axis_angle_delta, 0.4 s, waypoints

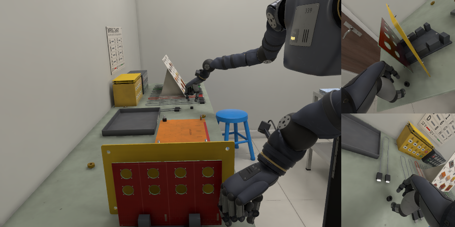R 346 -732 57, 0 0 -100, 79 -61 0, 19, tips 15 23 124, 15 70 126, 6 43 74, -10 40 66, -21 39 60. L 407 329 56, 0 0 -100, -100 -4 0, 19, tips 15 -23 125, 15 -70 126, 7 -43 74, -10 -41 66, -22 -39 59. Base. Camera 571 814 448, -6 -96 -29, -100 8 -5

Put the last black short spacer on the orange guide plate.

right position: 0.3 0.1 -2.4; thumb: 0.0 0.0 0.0; index: 0.0 -0.1 0.0; middle: 0.0 0.0 0.0; ring: 0.0 0.0 0.0; little: 0.0 0.0 0.0
left position: 0.4 -0.3 -1.2; gripper: 1.9; thumb: 0.0 0.0 0.0; index: 0.0 0.0 0.0; middle: 0.0 0.0 0.0; ring: 0.0 0.0 0.0; little: 0.0 0.0 0.0
base: 0.0 0.0 0.0
